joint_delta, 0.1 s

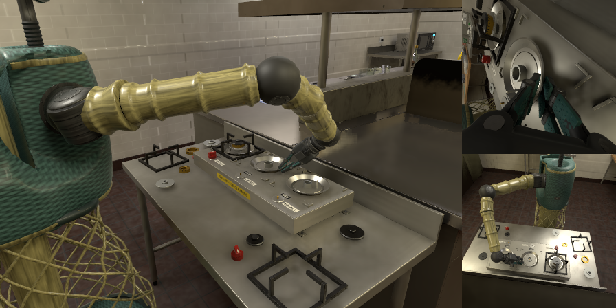R joints 108 48 37 78 -15 -65 -26, 778 -351 917, -18 69 -71, 19 -68 -71, 11. Torso joints 708. Base. Camera -172 -1105 1475, 60 70 -38, 75 -66 -3

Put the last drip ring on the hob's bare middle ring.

R500502500498500497498505 B500500500
